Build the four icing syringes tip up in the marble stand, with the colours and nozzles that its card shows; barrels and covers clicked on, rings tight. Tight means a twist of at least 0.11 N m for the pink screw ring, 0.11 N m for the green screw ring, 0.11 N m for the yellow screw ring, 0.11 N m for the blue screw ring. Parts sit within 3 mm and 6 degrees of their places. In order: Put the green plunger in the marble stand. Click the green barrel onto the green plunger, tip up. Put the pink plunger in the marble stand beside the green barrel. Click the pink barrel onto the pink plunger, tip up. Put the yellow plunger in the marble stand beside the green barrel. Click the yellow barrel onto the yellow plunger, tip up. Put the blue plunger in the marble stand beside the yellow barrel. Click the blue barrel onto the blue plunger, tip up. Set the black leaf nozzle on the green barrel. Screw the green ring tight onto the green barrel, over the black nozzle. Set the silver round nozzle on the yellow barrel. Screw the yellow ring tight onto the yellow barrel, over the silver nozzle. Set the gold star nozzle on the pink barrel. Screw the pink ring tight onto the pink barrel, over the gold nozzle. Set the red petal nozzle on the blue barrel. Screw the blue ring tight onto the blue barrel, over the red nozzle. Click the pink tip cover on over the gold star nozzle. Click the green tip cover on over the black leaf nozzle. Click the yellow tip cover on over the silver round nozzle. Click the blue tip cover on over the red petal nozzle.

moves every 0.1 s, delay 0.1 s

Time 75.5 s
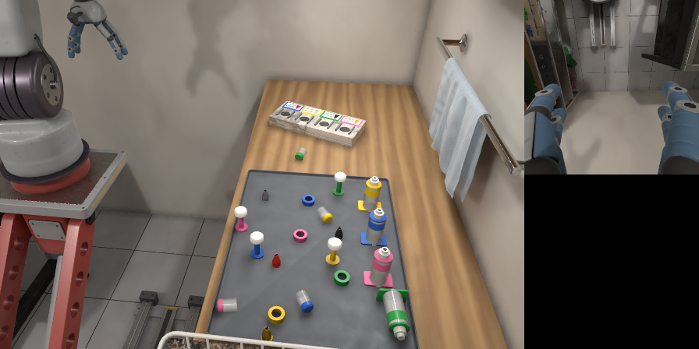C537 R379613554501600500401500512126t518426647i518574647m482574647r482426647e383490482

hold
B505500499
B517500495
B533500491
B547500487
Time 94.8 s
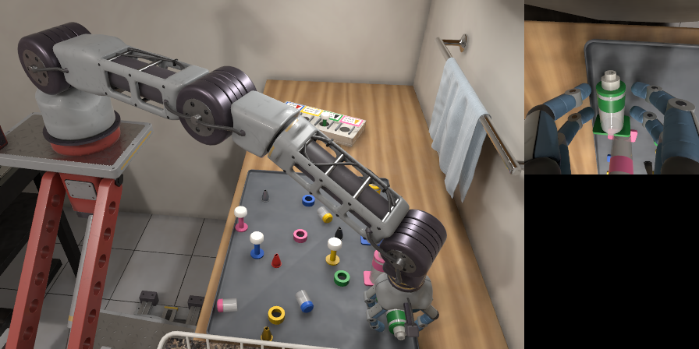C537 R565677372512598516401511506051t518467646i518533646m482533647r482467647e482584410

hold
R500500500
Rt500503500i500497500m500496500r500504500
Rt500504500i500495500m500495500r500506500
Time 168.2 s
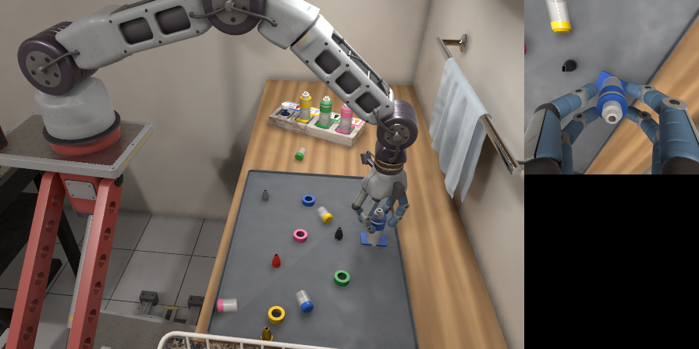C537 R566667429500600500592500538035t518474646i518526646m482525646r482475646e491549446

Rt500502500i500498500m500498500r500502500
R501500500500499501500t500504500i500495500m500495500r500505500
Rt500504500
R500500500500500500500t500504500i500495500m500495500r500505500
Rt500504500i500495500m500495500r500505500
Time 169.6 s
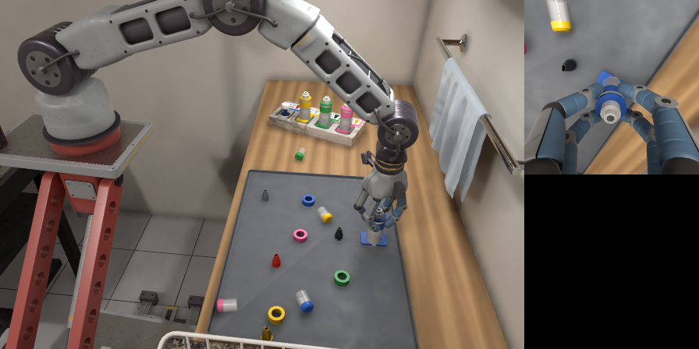C537 R566667429500600500592500539016t519484646i518515645m482514645r482485646e491550446

R496491512500499500500
R492485527499496500500
R487482542500493500500
R483480554500490500500
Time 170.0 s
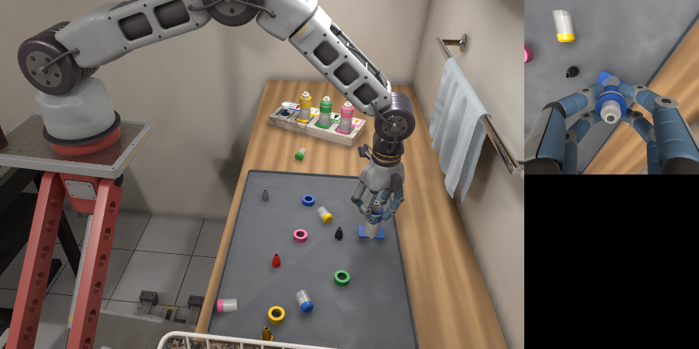C537 R564664434500600499591500541015t519484646i518515645m482514646r482485646e490545449

R481482557500488500500
R481483560500486501500
R481483560500486501500t499515494i500478491m500479491r500522490
R481483561500485500500
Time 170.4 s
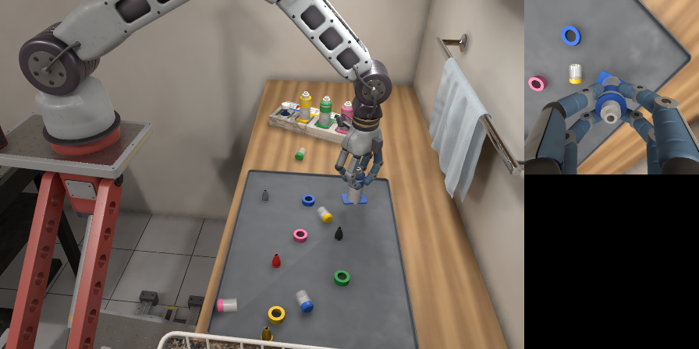C537 R557656458500600499583500556015t519484646i518515645m482514645r482485646e486532462

R480483561501484500500t499514494i500480491m500481491r500521491
R480483561501484500500
R481483560500484501500t499515494i500478490m500479490r500522490
R481483560500483501500t500514494i500480491m500481491r500520491
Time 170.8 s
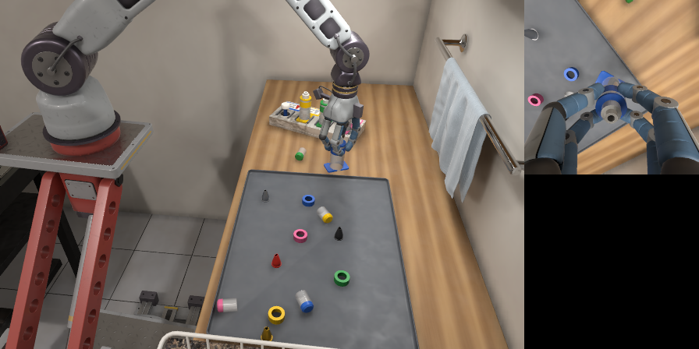C537 R548649483501600499569500573016t519484646i518515646m482514646r482485646e479522476

R481483560501482500500
R480483561501483500500
R481484561500483500500
R481483561500483501500
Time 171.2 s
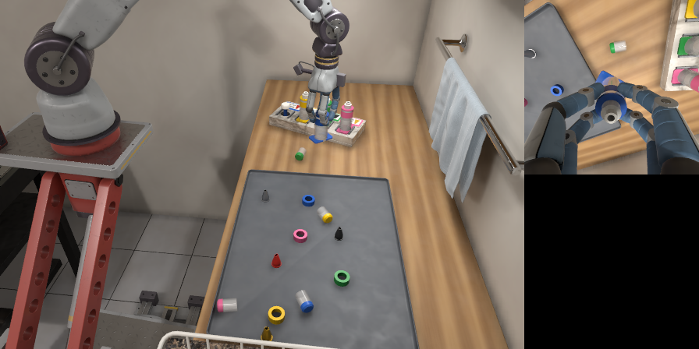C537 R540642508501600499549500587015t519484646i518515646m482514645r482485646e472516490

R480483560501484501500
R481483560501485500500
R481483561501485500500
R480484561500485500500
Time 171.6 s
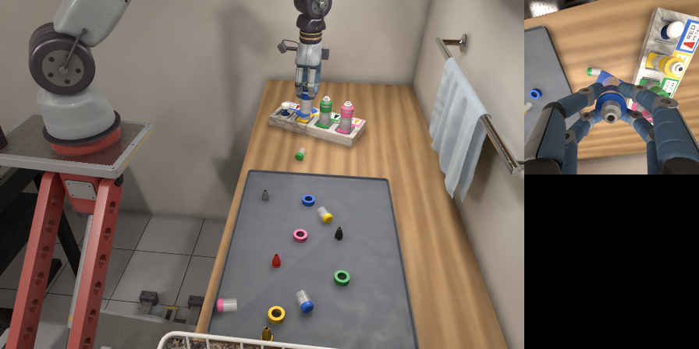C537 R532635533500600500527500596015t519484646i518515646m482514645r482485646e465514502

R480487560500486500500
R481499559500488500500
R482514555501490501500
R487532541501493501500
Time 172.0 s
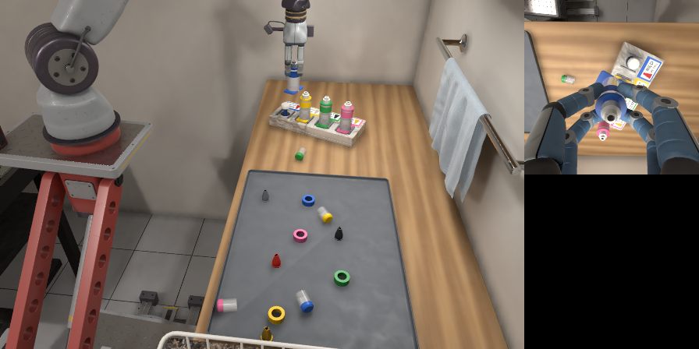C537 R523630559501600499507501600015t519484646i518515646m482514645r482485646e460515514

R492541524501496500500t499515494i501478490m501480491r501522490
R497536510t499517493i501475488m501477489r501525488
R499522503t499515494i501478490m501480491r501522490
R500510500500500500500t499517492i501475488m501477488r501525488
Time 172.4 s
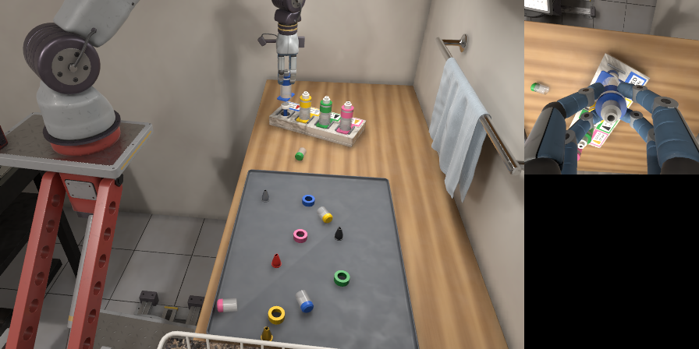C537 R519644571500600500500500600015t519484646i518515646m482514645r482485646e462524524

Rt499514494i501479491m501481491r501520491
R500500500i501479491m501481492r501520491
Ri501479491m501481492r501520491
R500501500i501479491m501481492r501520491
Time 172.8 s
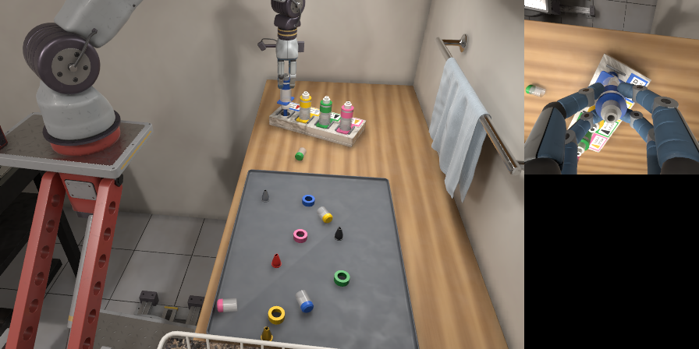C537 R519647571500600500500500600015t519484646i518515646m482514645r482485646e463526524

R501506500500499501500i501479491m501481491r501520491
R501512500i501479491m501481491r501520491
R501517500500499501500i501479491m501481491r501520491
R500519500i502479491m502481491r502520491
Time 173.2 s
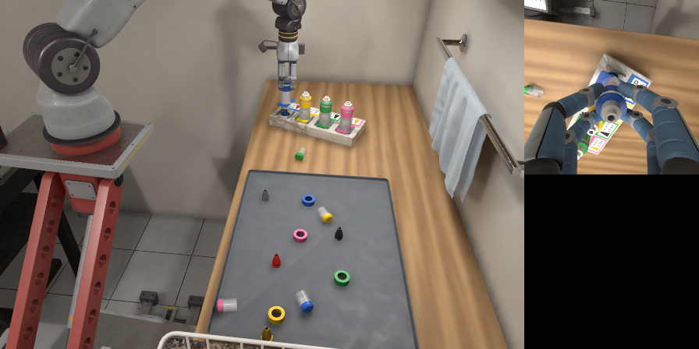C537 R520649571499600500499500600015t519484646i518515646m482514646r482485646e464528525

R500520500i502479491m502481491r502520491
R499519500i502479490m502481491r502520491
R500516500i502479490m502481491r502520491
R500515500i502479490m502481491r502520491
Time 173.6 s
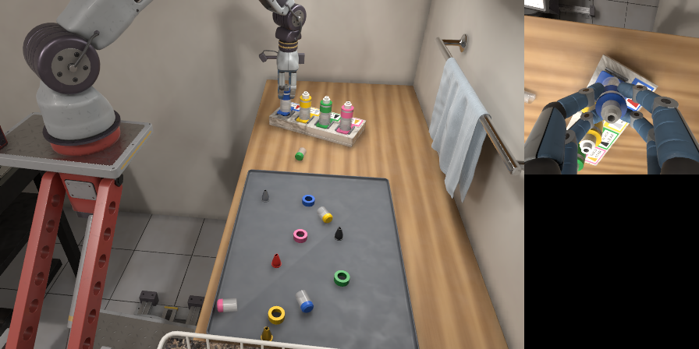C537 R520657571499600500498500600015t519484646i518515646m482514646r482485646e466532527

R500515499t499516493i502477489m502478490r502523489
R499516500t499518491i502474487m502475488r502526487
Rt500520490i500471485m500472485r500529485
hold
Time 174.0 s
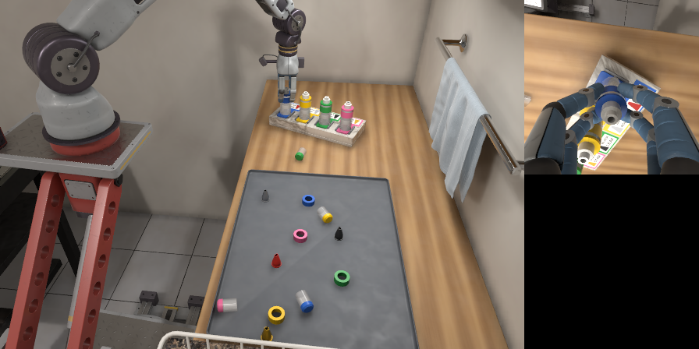C537 R520660571499600500498500600015t519484645i518515645m482514645r482486645e467534527

R500508499t499520491
R500503499m500473486
R500499499
R500496499
R500496499
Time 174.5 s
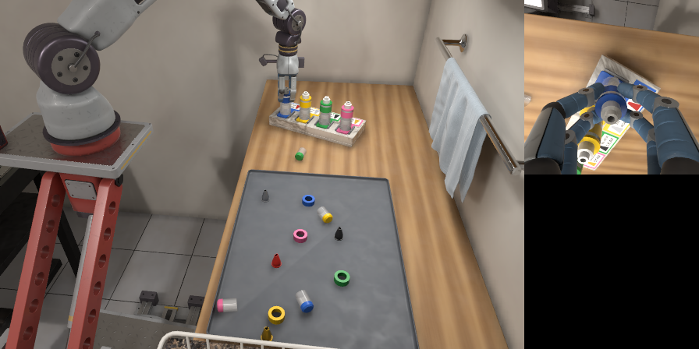C537 R520659571499600500498500600015t519484645i518515645m482513645r482486645e467534527

Rt499517492i500473487m500475487r500525487
Rt499519491i500471485m500472485r500528485
hold
Rt499515494i500477490m500478490r500522490
Rt500505498i500492497m500492497r500508497
Rt500499500i500500501m500501500r500499500
R500497500i500501500
hold
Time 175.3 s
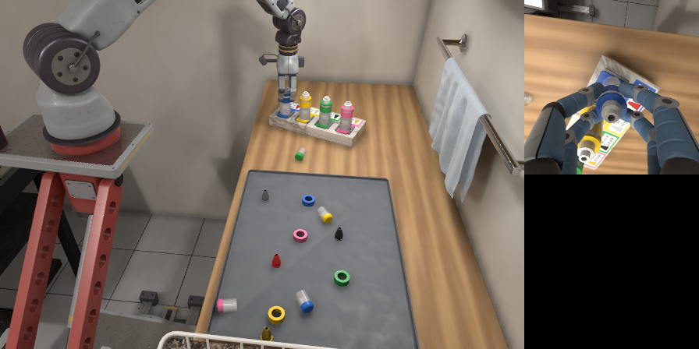C537 R520659571499600500498500600018t519483645i518517646m482516646r482485646e466533527

Rt500499500i500500499m500499500r500500499
Rt500497499i500502499m500501499r500498499
Rm500502499r500497499
Rt500498500i500502499
R500495500t500500501r500499500
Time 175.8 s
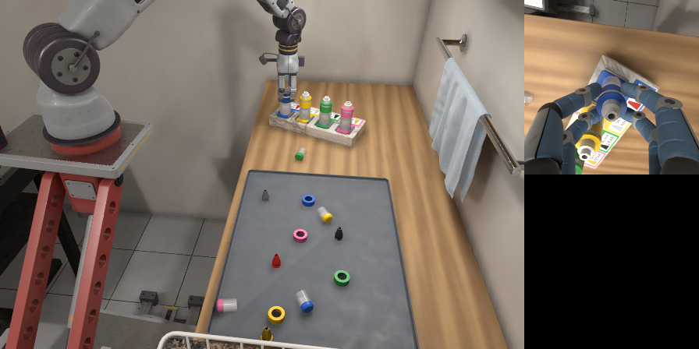C537 R520658571499600500498500600023t519480645i518520646m482518646r482482645e466533527

R500488500t500501500i500500499
R500473497t500500501i500501501m500502501r500498501
R501458493t499498501i500502501m500503501r500497501
R504453479500502500500m500503501r500497501
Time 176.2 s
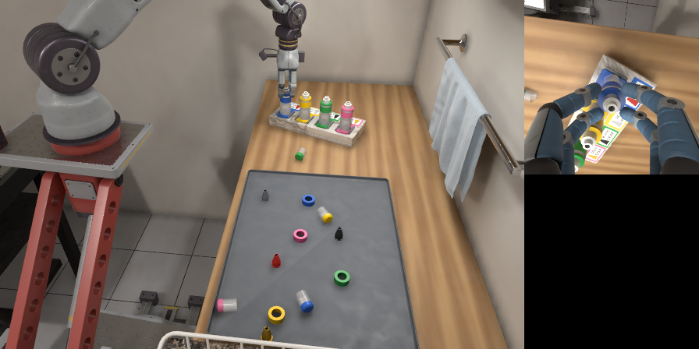C537 R520653571499600500498500600024t519480645i518520645m482519645r482481645e465530525

R508461461500504500500m500503501r500498501
R511479446500507500500t500499501
R512498441500509500500t500499500
R512512438499510500500t500499500
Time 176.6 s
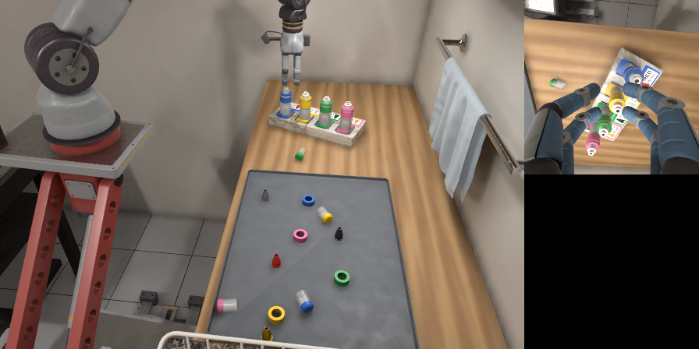C537 R522637556499600500504500600028t518478647i518522646m482522647r482478646e462517514

R512515437499511500500i500501501
R512516438500512500500
R513517438500513500500
R513517438499513500500
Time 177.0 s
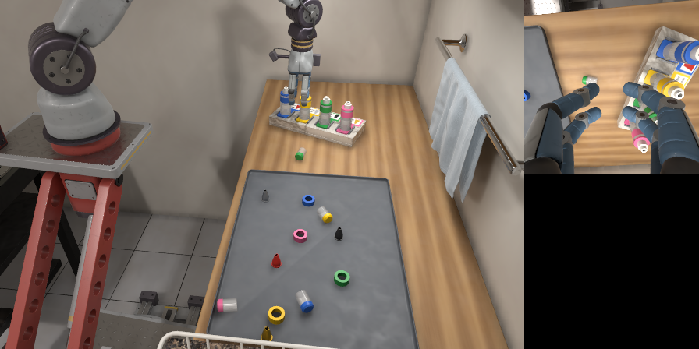C537 R528643531499600501520500598030t518477647i518523647m482523647r482477646e467515502

R512517438499514500500
R512516438499514500500
R512516438499514499500
R512517439499514499500
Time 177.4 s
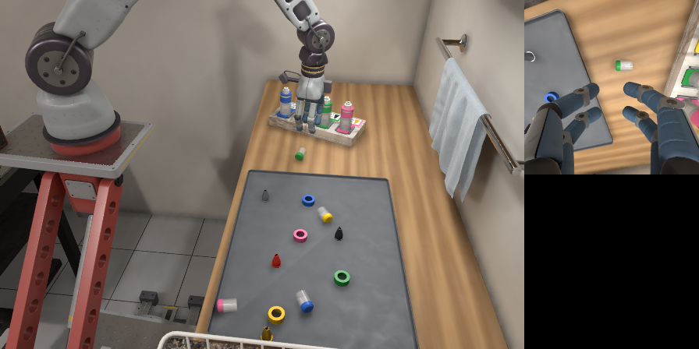C537 R533650505499600500539500592030t518477647i518523647m482523647r482477646e473517489

R512517438500514500500
R512517438500514500500
R512516438499513500500
R512517439499513500500
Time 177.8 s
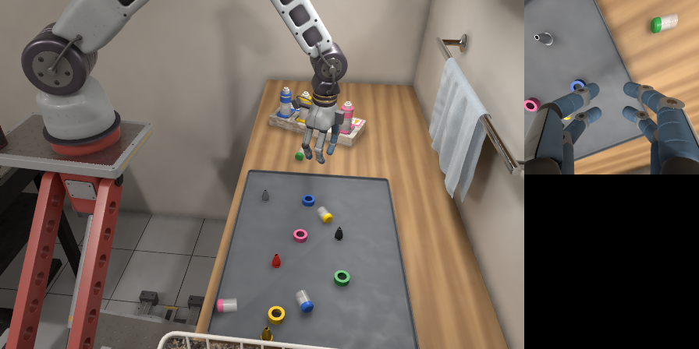C537 R538657479499600501557500582030t518477647i518523647m482523647r482477646e479522474

R512516438499512499500
R512516438499512499500
R512516439499511500500
R511516442500510500500
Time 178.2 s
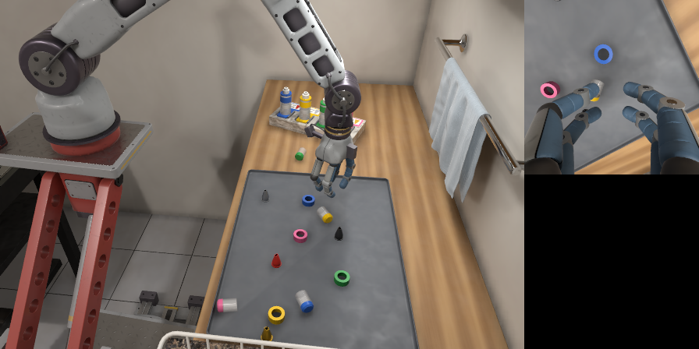C537 R543664453500600500570500571030t518477647i518523647m482523647r482477646e484529459

R510514446500508499500
R508511459499505499500
R505507474499503500500
R503503488
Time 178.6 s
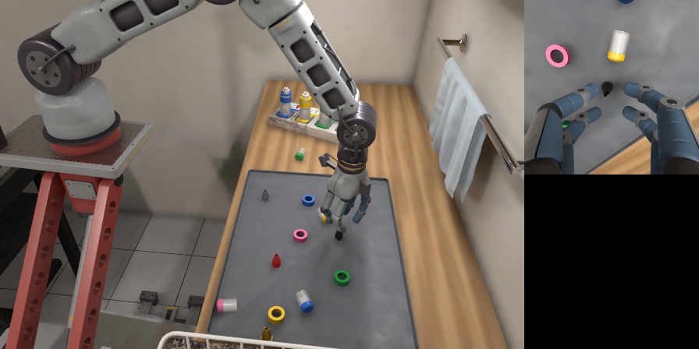C537 R548670431500600500578500562030t518477647i518523647m482523647r482477646e486537446

hold
R500500500
hold
hold
R500507501
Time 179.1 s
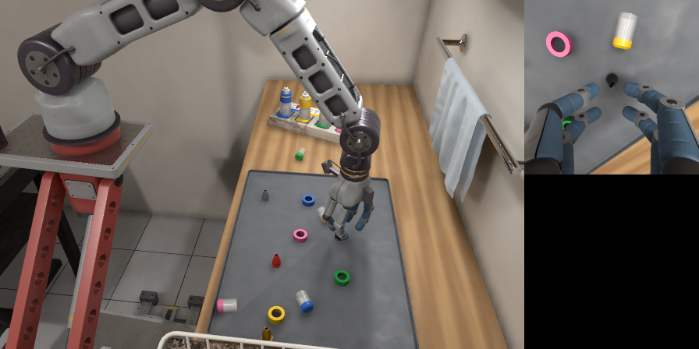C537 R548670428500600499579501561030t518477647i518523647m482523647r482477646e486539444

R500517501
R500523500
R500522500
R500516500
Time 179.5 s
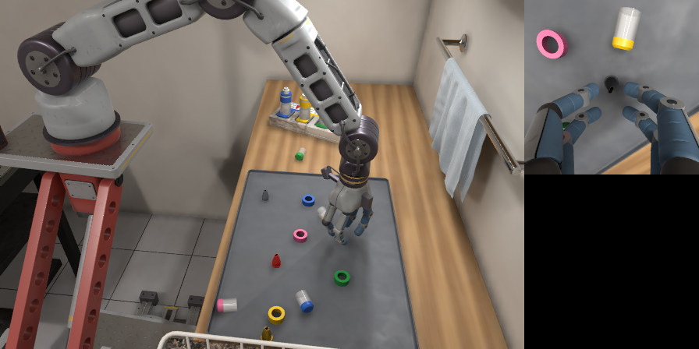C537 R548676428500600499579501561030t518477647i518523647m482523647r482477646e488543444

hold
R500501500500501499500
hold
hold
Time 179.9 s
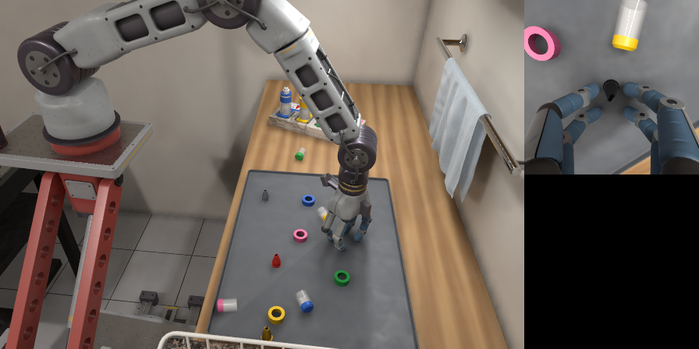C537 R548680428500600499579500561030t518477647i518523647m482523647r482477646e489546443

Rt500501500i500499500m500499500
Rt500504500i500495500m500495500r500504500
Rt500505500i500494500r500505500
Rt500505500i500494500m500495500
Rt500505500i500494500m500495500r500505500
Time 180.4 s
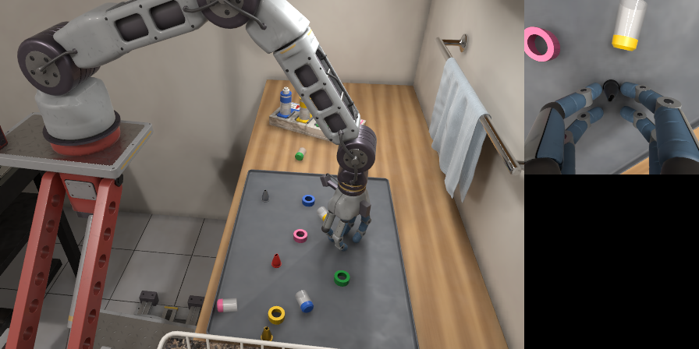C537 R548680428500600499579500561021t518481647i518519647m482519647r482481646e489546443

Rt500505500i500494500m500495500r500505500
Rt500501500i500499500m500495500r500505500
Rt500499500i500499499m500495500r500505500
Rm500494500r500505500
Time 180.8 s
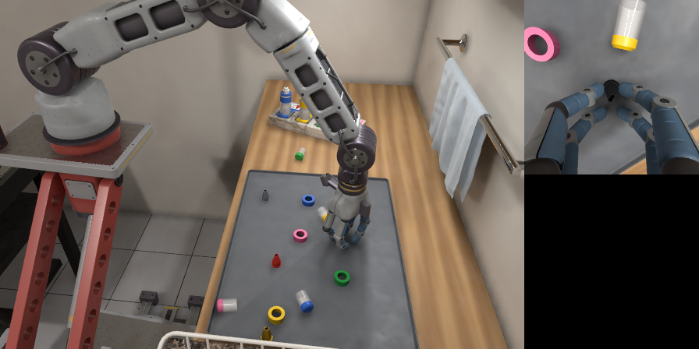C537 R548680428500600499579500561017t518483647i518516648m482513647r482486647e489546443

Rm500494500r500505500
Rm500494500r500505500
Rm500495500r500505500
Rt500502499i500498499m500498499r500501499
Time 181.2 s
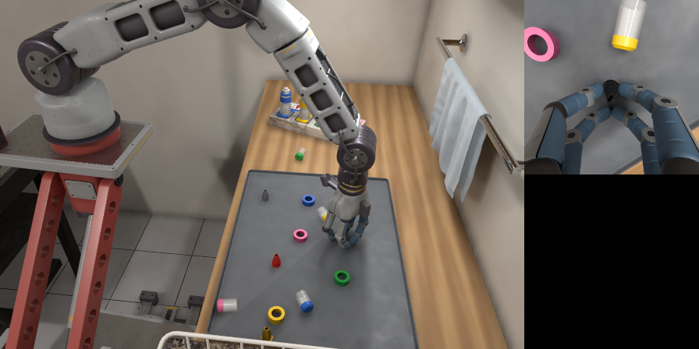C537 R548680428500600499579500561018t518482647i518516647m482507647r482492647e489546443

Rt500506498i500492498m500493497r500506497
Rt500510496i500487495m500488493r500511494
hold
R500499500t500505498i500493497m500494497r500506497
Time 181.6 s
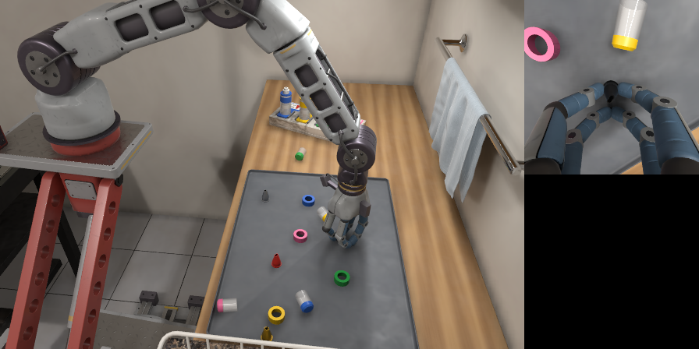C537 R548680428500600499579500561014t518484646i518515646m482505646r482493646e489546443

R500494502
R501488507r500506498
R502480521500498500500
R502476536500496500500
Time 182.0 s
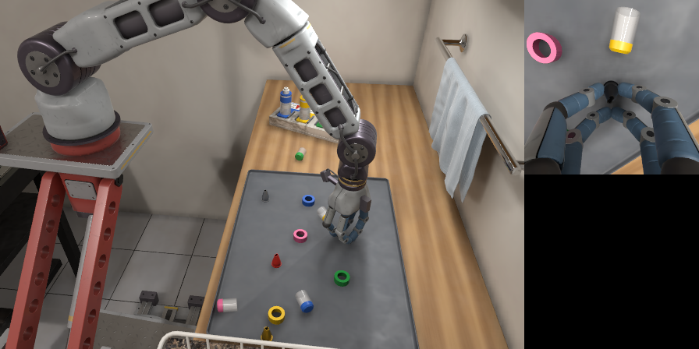C537 R548677430500600499579500561015t518484646i518515646m482505646r482493646e489544444

R503476550500494500500
R503480557500492501500
R504483560500491501500
R504483560501491500500
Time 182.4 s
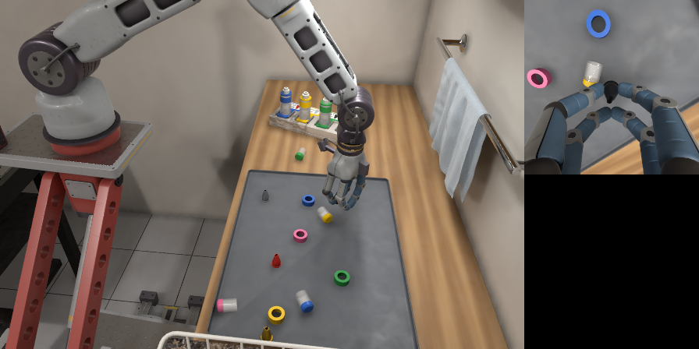C537 R549668451500600499573501568015t518484646i518515646m482505646r482493646e487536456

R503484560501490500500
R504484561500489500500
R504485561500489500500
R503485561500489500500
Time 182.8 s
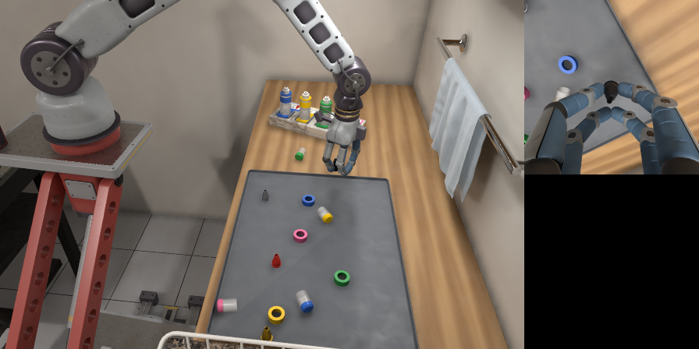C537 R551661477500600499562501578015t518484646i518515646m482505646r482493646e486531471

R504484560501489500500
R504485561501489500500
R504485560501489500500
R503485561500489500500
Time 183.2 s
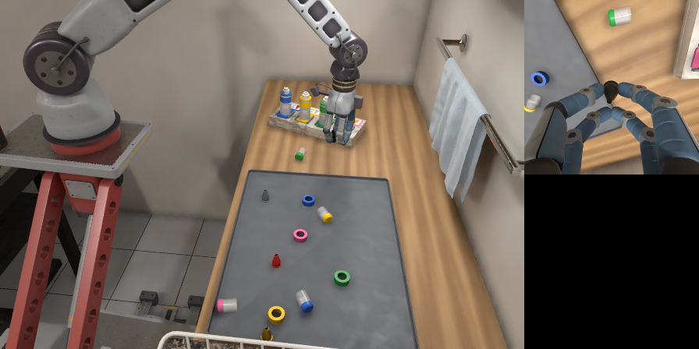C537 R552654502501600499549500587015t518484646i518515646m482505646r482493646e483530485

R503485560500489500500
R503484561500490500500
R504485561501491500500
R503486560501491500500
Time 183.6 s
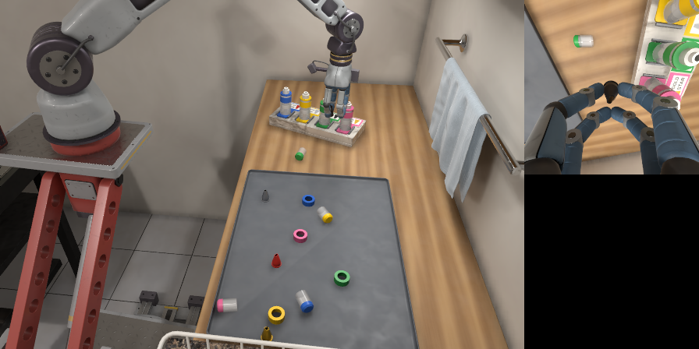C537 R554648527501600499535501594015t518484646i518515646m482505646r482493646e481532499

R503490555500493500500i500492497m500493497r500507497
R502494548500495500500m500494497r500506497
R502501532501497500500
R501504517
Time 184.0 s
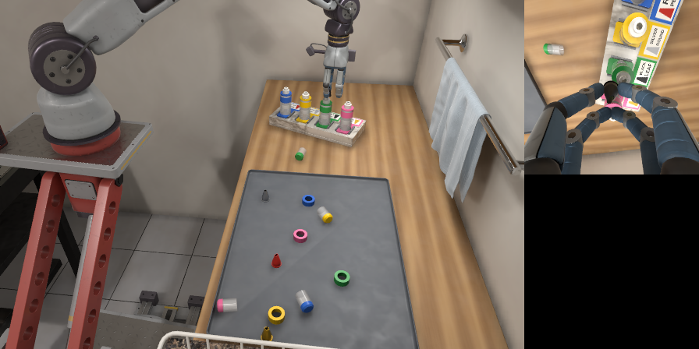C537 R555644549501600499526501596015t518484646i518515646m482505646r482493646e480538510

R501504506
R500502502
hold
hold
R500504501499500501500
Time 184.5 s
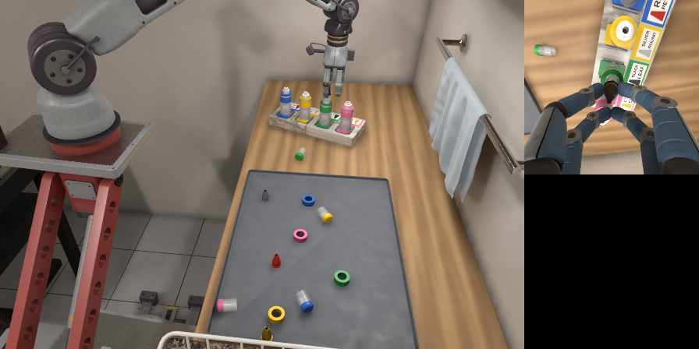C537 R555645552501600500526500597015t518484646i518515646m482505646r482493646e480541513

R500508502
R500510502499500501500
R500507500
R500507500
